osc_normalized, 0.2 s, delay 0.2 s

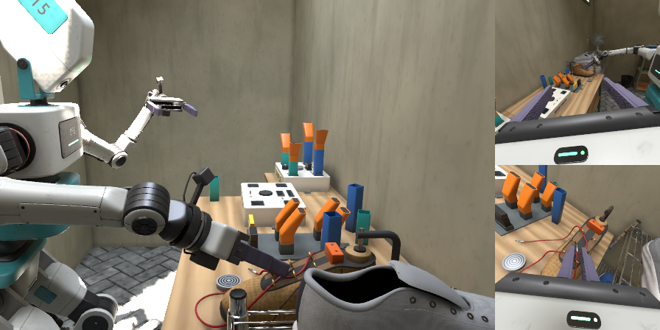R 607 -524 113, 82 20 -54, 36 -91 21, 16. L 439 274 323, 32 -94 -15, -94 -33 7, 128. Base. Camera 445 -1091 431, 18 96 -22, 98 -18 1

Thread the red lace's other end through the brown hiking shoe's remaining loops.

[0.009, 0.000, -0.030, 0.000, 0.000, 0.000, 0.83, 0.000, 0.000, 0.000, 0.000, 0.000, 0.000, -1.00, 0.000, 0.000, 0.000]
